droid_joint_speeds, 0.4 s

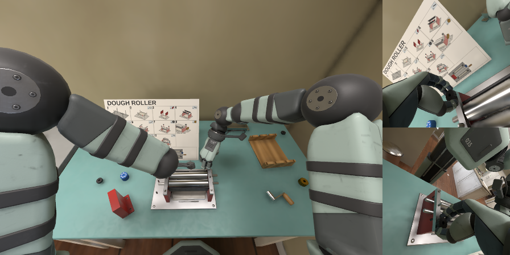R joints 130 7 20 94 -16 -63 -120, 423 -80 977, 1 0 -100, -81 58 -1, 18, tips 12 24 104, 20 54 105, 5 55 105, -9 34 55. L joints 142 -1 46 132 53 10 43, 423 87 978, 0 1 -100, -97 -24 0, 18, tips 13 -24 104, 20 -55 105, 5 -54 105, -8 -34 55. Torso joints 745. Base. Camera 135 -2 1480, 70 -1 -72, -2 -100 0

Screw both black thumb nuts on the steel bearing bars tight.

[0.20, 0.53, 0.13, 0.64, 0.35, 1.10, 0.96, 0.99, 0.005, 0.031, -0.021, -0.003, -0.022, -0.009, -0.001, -0.018, -0.010, 0.000, 0.000, -0.006, -0.11, 0.97, -0.27, 0.09, -0.91, 0.33, -2.52, 0.99, 0.002, -0.024, -0.012, -0.002, 0.015, -0.006, 0.000, 0.014, -0.006, 0.000, 0.000, -0.006, 0.000, 0.000, 0.000, 0.000]
